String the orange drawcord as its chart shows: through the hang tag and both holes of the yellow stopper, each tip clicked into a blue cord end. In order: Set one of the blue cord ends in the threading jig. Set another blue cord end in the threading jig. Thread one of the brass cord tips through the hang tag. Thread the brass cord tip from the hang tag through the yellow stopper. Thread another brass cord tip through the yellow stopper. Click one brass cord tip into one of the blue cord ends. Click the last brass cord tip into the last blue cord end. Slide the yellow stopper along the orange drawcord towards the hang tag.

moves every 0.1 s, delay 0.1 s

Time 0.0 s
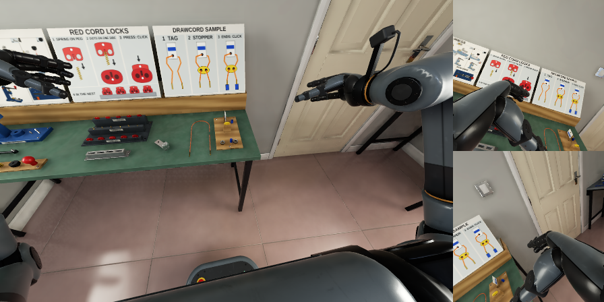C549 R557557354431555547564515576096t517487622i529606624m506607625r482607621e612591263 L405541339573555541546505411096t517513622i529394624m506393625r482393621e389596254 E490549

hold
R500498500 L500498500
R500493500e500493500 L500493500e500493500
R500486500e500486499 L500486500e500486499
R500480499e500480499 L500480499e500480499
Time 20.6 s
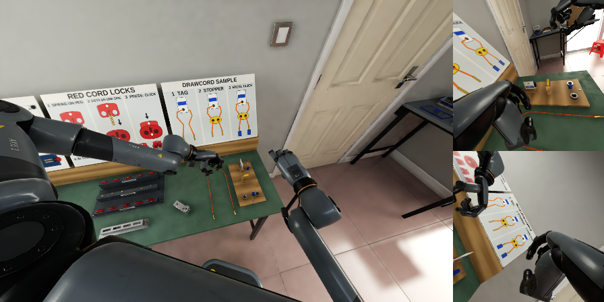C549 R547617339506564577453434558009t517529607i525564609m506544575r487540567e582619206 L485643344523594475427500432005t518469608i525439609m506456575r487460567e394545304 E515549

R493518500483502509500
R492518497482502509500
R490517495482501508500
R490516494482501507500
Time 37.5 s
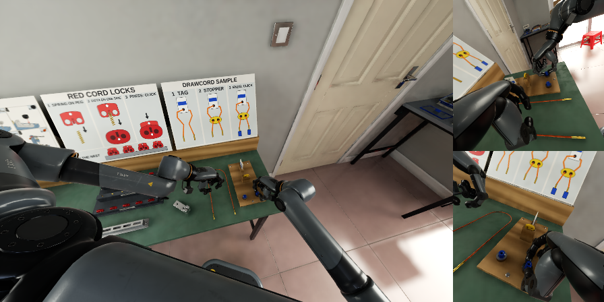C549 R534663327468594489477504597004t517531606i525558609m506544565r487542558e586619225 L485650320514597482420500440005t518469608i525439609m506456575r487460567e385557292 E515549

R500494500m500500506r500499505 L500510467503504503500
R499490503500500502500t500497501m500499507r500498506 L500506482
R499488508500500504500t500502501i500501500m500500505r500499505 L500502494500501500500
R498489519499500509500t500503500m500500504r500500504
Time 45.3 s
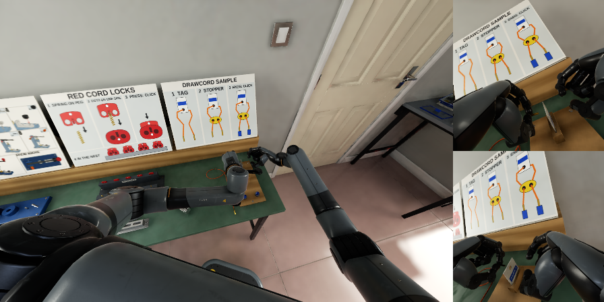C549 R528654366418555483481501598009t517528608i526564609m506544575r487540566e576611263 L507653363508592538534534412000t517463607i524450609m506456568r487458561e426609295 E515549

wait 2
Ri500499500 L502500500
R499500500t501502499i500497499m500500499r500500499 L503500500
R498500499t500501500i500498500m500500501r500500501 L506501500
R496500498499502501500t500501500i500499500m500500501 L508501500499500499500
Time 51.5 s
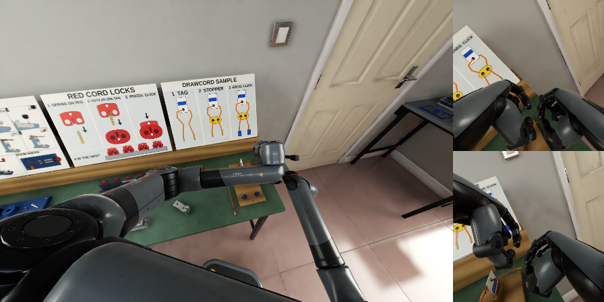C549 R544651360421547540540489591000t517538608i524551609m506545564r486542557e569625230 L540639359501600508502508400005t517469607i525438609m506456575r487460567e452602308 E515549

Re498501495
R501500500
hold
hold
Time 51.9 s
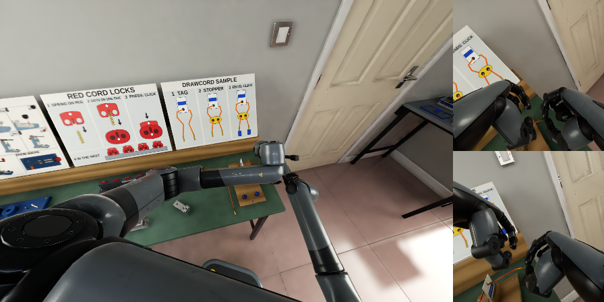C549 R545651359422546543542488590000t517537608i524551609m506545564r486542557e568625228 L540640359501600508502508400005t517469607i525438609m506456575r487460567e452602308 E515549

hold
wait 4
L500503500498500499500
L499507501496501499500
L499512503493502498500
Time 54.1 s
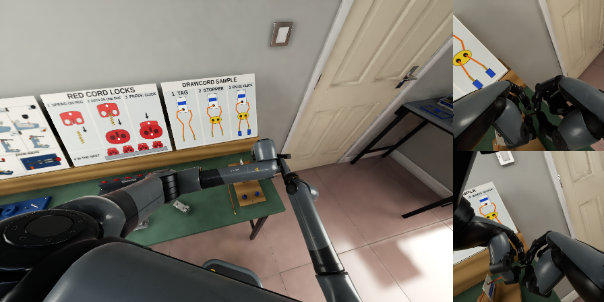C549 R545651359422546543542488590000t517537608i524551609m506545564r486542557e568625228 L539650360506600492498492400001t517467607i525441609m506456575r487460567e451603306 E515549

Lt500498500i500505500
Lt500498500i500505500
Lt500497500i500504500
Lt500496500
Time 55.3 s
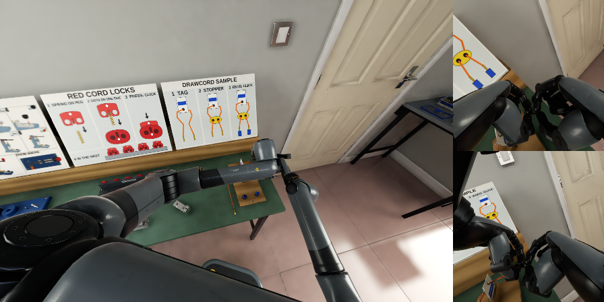C549 R545651359422546543542488590000t517537608i524551609m506545564r486542557e568625228 L539650360506600492498492400000t517462607i524449609m506456571r487460563e451603306 E515549

Rt501503499i500497498 Lm500500497r500500497
Rt500499500i500501500
Lm500500497r500499497
Rt500498500i500502500
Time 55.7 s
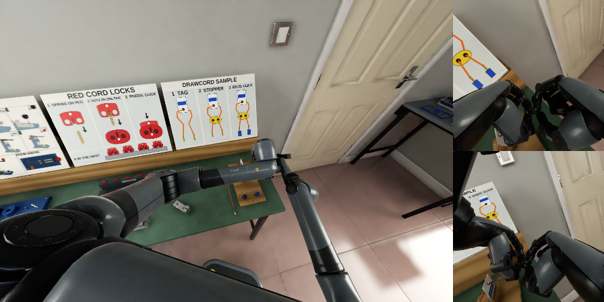C549 R545651359422546543542488590000t517537608i524552609m506545564r486542557e568625228 L539650360506600492498492400000t517462607i524449609m506456568r487460559e451603306 E515549

Rt500497500i500503500 Lm500500497
Rt500496500i500504500m500500501 Lr500499499
Rt500495500i501508500m500499505r500499505
Rt500497500m500500506r500498506
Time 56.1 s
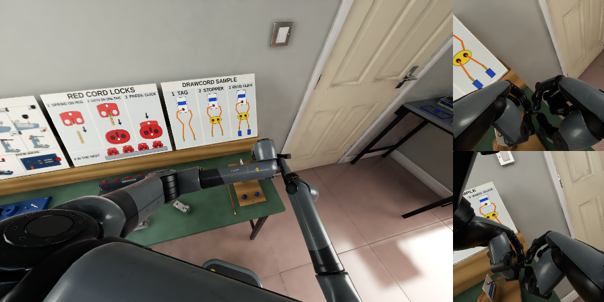C549 R545651359422546543542488590000t517534608i525555609m506545564r486542557e568625228 L539650360506600492498492400000t517462607i524449609m506456564r487459557e451603306 E515549

Rm500500506r500498507
Rm500500506r500499505
Rm500499505
Rr500500502
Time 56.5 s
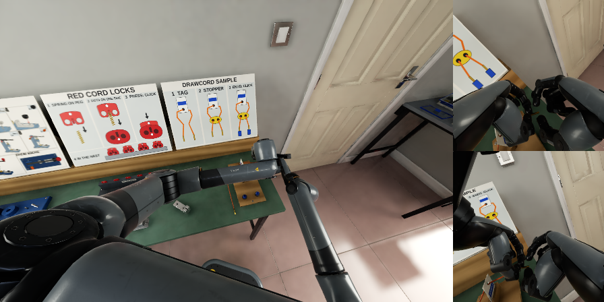C549 R545651359422546543542488590005t517531608i525561609m506544573r487540565e568625228 L539650360506600492498492400000t517462607i524449609m506456564r487458557e451603306 E515549

hold
hold
R501499499
R502498498
R506497496
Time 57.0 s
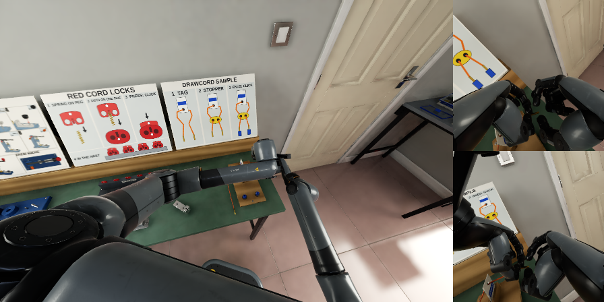C549 R545651359422546543542488590005t517531608i525561609m506543574r487540566e569625228 L539650360506600492498492400000t517462607i524449609m506456564r487458557e451603306 E515549

R510495494
R511493493500499499500 L499500499500501500500
R510494492501496497500 L498500499501504499500
R507494492502492493500 L497500499501509498500e486498502
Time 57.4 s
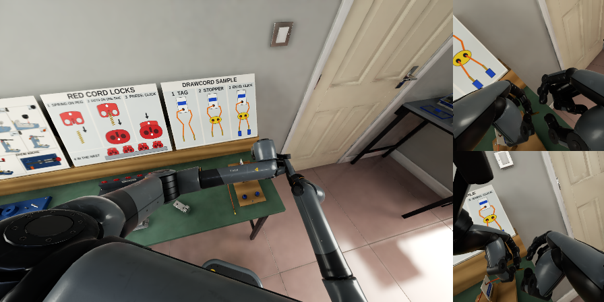C549 R549649356422548541540487591005t517531608i525561609m506543574r487540566e573624225 L539650360506600493496493400000t517462607i524449609m506456564r487458557e450604306 E515549

R504496492502488490500 L495500498502513497500
R502496493502486489500 L493500498502516497500
R502497493502485489500 L492500497502518497500
R502496493502485488500 L492500497503518496500
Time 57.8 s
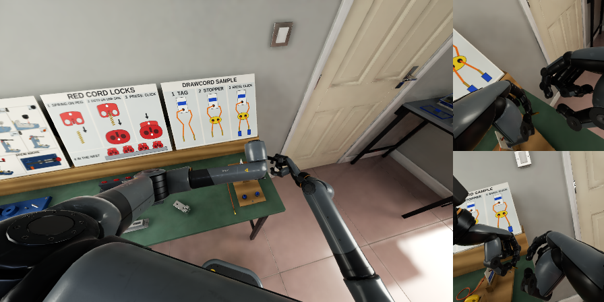C549 R551648353423557530522480595005t517531608i525562609m506543574r487540566e583620226 L537650360508599494477496403000t517462607i524449609m506456564r487458557e443603306 E515549

R502496492502485488500 L492500497503518496500
R501497492502484488500 L492500497502518496500
R502497493502484488500 L492500497502519496500
R502496493502485489500 L492500498502519496500e476489502
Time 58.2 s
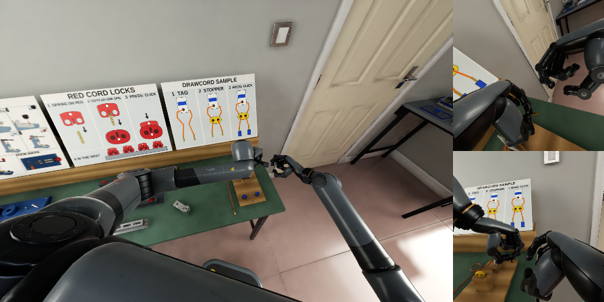C549 R552647349431571513493475597005t517531608i525562609m506543574r487540566e595613231 L533650358513599495448503415000t517462607i524449609m506456564r487458557e430601306 E515549

R501497492502485489500 L491500498502518496500e478487504
R500497492502485488500 L492499497503518496500e480486504
R501496492502485488500 L492500497503518496500
R501496492502484488500 L492500497502518496500
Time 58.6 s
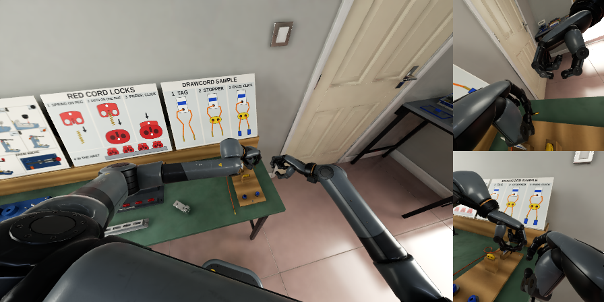C549 R553645345442582501467476591005t517531608i525562609m506543574r487540566e600608235 L530650357518598496427510432000t517462607i524449609m506456564r487458557e421595308 E515549

R501497492503484488500 L492501497501518496500
R500497493503485488500 L491500498502516497500
R500497492502485488500 L489501498501512498500
R498497493502485488500 L488502497500507498500
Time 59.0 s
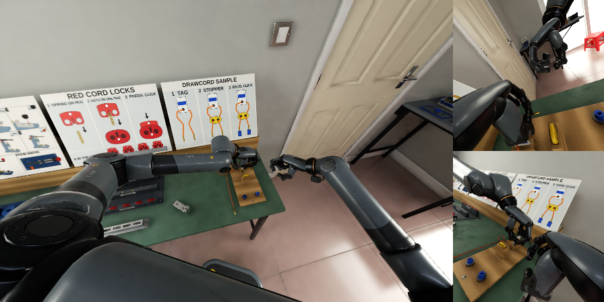C549 R554644341459591493443481580005t517531608i525562609m506543574r487540566e604603239 L526651356521598494414515451000t517462607i524449609m506456564r487458557e416587310 E515549

R496498495502485489500 L487503496
R493498498502485489500 L488503496
R491498499502485488500 L491502498
R489499500504485490500 L495501499
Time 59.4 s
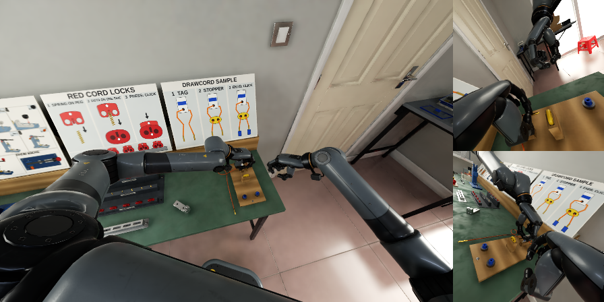C549 R552644340477597488424490564005t517531608i525562609m506543574r487540566e605600246 L522651355522597493413516453000t517462607i524449609m506456564r487458557e412585309 E515549

R489499500506485493500
R490499500509485495500 L500500500
R490499499511485498500
R490499499512486500500
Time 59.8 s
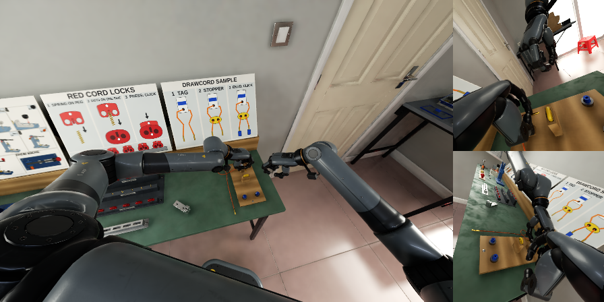C549 R548643340487599497411489544005t517531608i525562609m506543574r487540566e604599249 L521652355522597493413516453000t517462607i524449609m506456564r487458557e412585309 E515549

R491500499512486500500
R491500499512485500500
R491500499512485500500
R491499499512485501500
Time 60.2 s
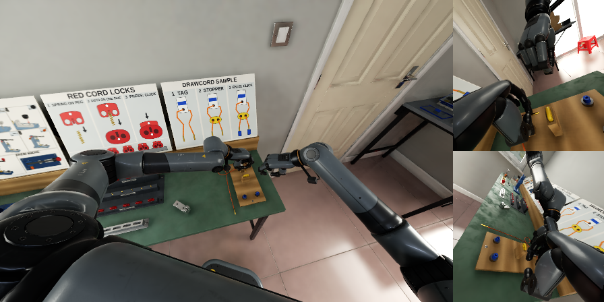C549 R544643340486598512404484521005t517531608i525562609m506543574r487540566e603600249 L521652355522597493413516453000t517462607i524449609m506456564r487458557e412585309 E515549

R491499499512485501500
R491500499511485500500
R491500499511485500500
R491500499512485500500
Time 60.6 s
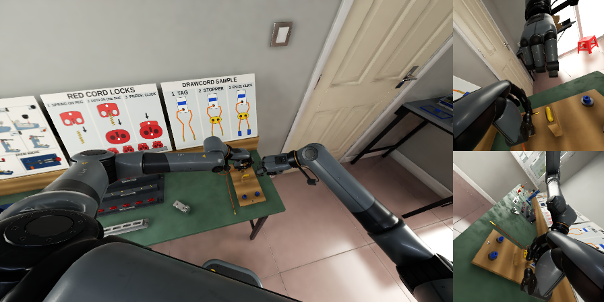C549 R540643340481596523402481498005t517531608i525562609m506543574r487540566e602601250 L521652355522597493413516453000t517462607i524449609m506456564r487458557e412585309 E515549

R492501499512485500500
R492501499512485500500
R492500500512485500500
R491500500512485500500
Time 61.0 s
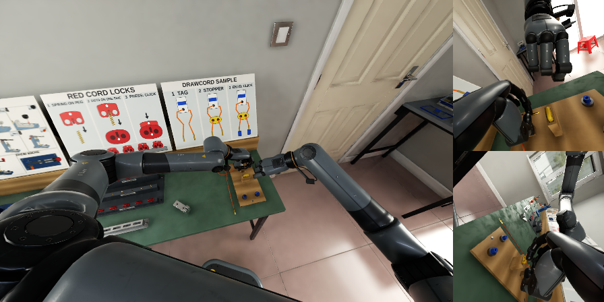C549 R536643341474589536406484470005t517531608i525562609m506543574r487540566e601601251 L521652355522597493413516453000t517462607i524449609m506456564r487458557e412585309 E515549

R491500499512485500500
R491500499512485500500
R492500500512485500500
R492501500511485500500
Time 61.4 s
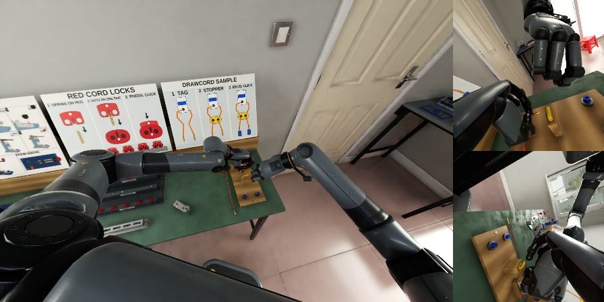C549 R532643341464582545416492447005t517531608i525562609m506543574r487540566e599602253 L521652355522597493413516453000t517462607i524449609m506456564r487458557e412585309 E515549

R493501500511486501500
R494500500509489501500
R496500500506492500500
R497500500
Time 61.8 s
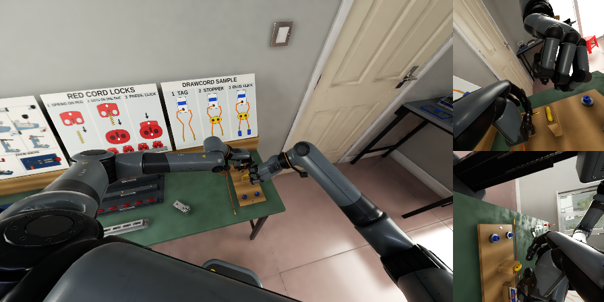C549 R529643341455575548426499433005t517531608i525562609m506543574r487540566e598602255 L521652355522597493413516453000t517462607i524449609m506456564r487458557e412585309 E515549

R499500500501499500500
hold
hold
hold
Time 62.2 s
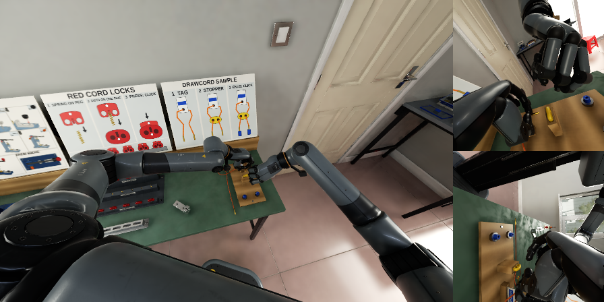C549 R529643341455575549427500432005t517531608i525562609m506543574r487540566e598602255 L521652355522597493413516453000t517462607i524449609m506456564r487458557e412585309 E515549

hold
hold
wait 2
L500500498501500500500
L501501497501499501500
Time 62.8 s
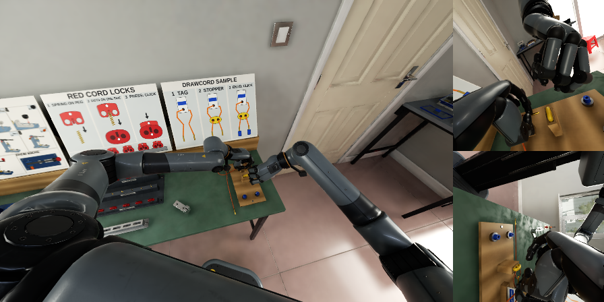C549 R529643341455575548427500432005t517531608i525562609m506543574r487540566e598602255 L521652354522597493413516453000t517462607i524449609m506456564r487458557e412585309 E515549

L501502495502498501500
L502502494502498501500
L502502493502498501500
L502501494502498500500
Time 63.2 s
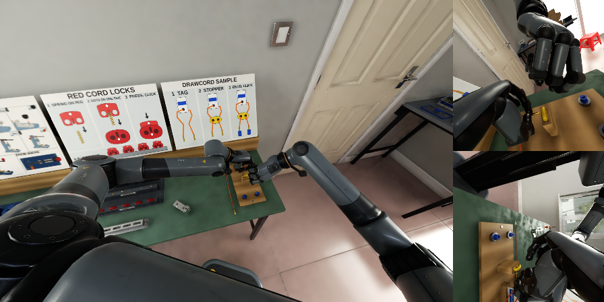C549 R529643341455575548427500432005t517531608i525562609m506543574r487540566e598602255 L522652353521598496414516451000t517462607i524449609m506456564r487458557e412588307 E515549

L501501494
L501500494500499500500
L501500494
L502500495
